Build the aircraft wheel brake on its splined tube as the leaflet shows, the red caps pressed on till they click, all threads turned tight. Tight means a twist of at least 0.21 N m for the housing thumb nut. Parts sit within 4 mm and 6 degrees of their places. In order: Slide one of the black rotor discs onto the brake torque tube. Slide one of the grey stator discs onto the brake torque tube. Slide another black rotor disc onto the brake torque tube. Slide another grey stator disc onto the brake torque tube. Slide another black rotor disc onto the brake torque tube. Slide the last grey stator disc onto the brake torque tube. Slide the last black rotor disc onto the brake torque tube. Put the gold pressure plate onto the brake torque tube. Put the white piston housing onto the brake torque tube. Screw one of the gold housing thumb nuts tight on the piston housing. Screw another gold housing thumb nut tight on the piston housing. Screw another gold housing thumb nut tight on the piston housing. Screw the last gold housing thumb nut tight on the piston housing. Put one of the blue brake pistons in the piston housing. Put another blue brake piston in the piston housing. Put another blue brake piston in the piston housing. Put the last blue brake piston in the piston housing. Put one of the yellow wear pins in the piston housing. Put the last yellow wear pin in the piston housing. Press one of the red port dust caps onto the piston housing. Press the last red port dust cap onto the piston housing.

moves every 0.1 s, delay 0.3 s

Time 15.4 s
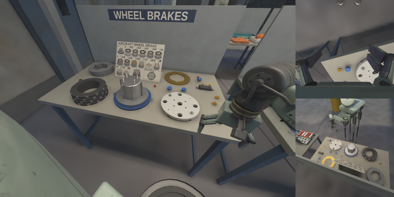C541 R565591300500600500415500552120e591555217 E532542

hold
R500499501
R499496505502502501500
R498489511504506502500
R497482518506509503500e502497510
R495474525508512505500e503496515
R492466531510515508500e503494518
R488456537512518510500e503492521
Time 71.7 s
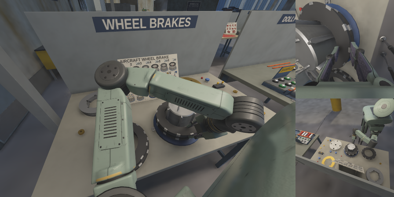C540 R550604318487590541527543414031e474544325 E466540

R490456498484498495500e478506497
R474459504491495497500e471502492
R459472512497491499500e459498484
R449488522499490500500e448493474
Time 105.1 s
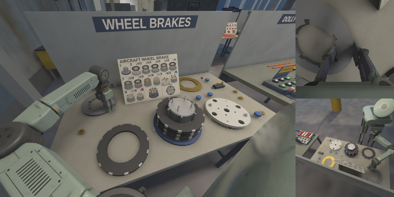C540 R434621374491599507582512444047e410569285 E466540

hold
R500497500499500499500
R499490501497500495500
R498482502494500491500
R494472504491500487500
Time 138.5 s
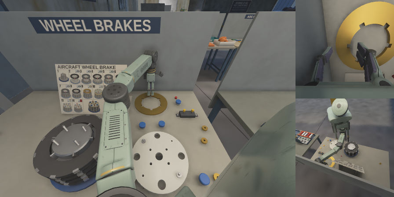C540 R505616411500600495503495400068e470567331 E466540

R500503500
hold
hold
hold
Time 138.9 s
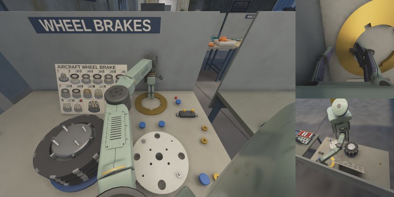C540 R505622411500600495502495400066e470570331 E466540

hold
hold
R499499500
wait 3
R500500500500500500470
hold
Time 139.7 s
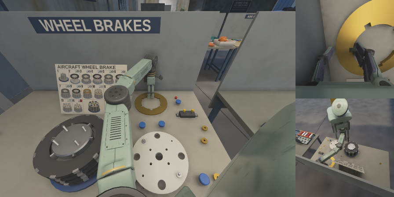C540 R505621411500600495503495400065e470570331 E466540

hold
hold
hold
hold
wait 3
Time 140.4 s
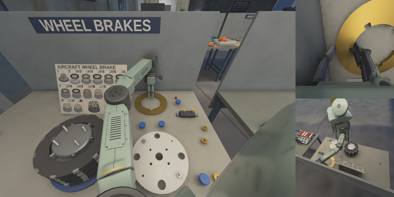C540 R505621411500600495502495400051e470570331 E466540

hold
hold
R501499500
R501496500502500500500
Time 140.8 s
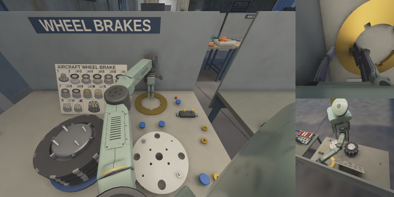C540 R505621411500600495502495400051e470570331 E466540

R501491499505500500500
R500483497510499500500
R500476495514499500500
R500471493516500500500
R501468490517500500500
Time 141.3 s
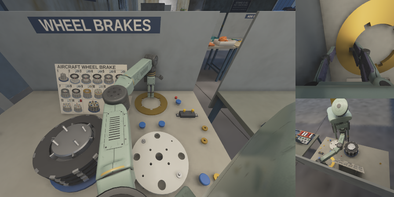C540 R505620411500600497502497400051e468569330 E466540

R500465487518500500500e464487480
R501466484517500500500e468489480
R501468482516500500500e472486479
R501470481516500500500
